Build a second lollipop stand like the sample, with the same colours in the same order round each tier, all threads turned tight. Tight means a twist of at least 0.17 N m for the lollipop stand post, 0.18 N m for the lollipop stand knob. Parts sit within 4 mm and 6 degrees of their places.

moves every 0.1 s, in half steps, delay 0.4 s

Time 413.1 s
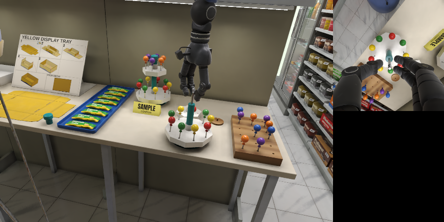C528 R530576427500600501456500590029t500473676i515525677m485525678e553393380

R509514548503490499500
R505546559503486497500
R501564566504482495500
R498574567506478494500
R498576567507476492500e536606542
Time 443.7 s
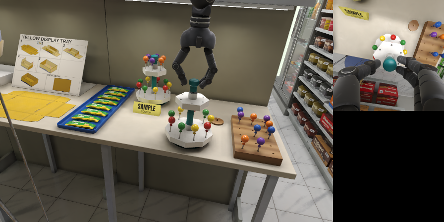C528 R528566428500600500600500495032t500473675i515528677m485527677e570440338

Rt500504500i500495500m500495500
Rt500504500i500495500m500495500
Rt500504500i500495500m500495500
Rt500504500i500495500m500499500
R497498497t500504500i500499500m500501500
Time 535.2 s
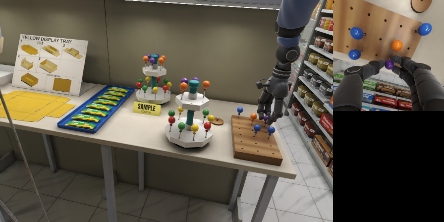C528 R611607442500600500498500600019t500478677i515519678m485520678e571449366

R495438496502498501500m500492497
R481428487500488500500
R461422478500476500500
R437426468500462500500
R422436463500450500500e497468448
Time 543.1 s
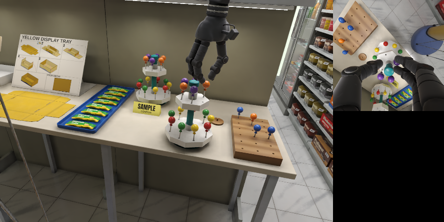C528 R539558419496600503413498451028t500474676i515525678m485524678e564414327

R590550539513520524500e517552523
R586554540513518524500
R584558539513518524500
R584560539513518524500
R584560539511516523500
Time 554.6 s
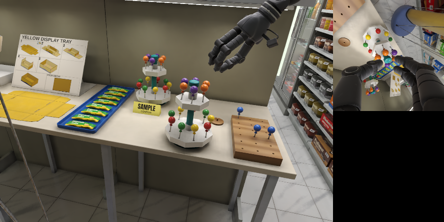C528 R547549420444583509431460439028t500474677i515525678m485525678e563413323

hold
hold
hold
hold
hold
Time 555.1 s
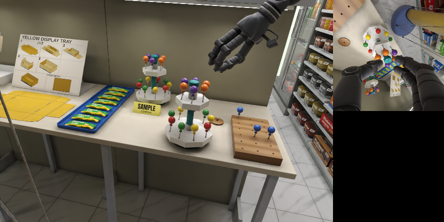C528 R547549420444583508431460439028t500474677i515525678m485525678e563413323

hold
hold
hold
hold
hold
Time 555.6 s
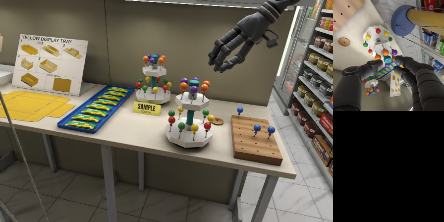C528 R547549420444583508431460439028t500474677i515525678m485525678e563413323

done
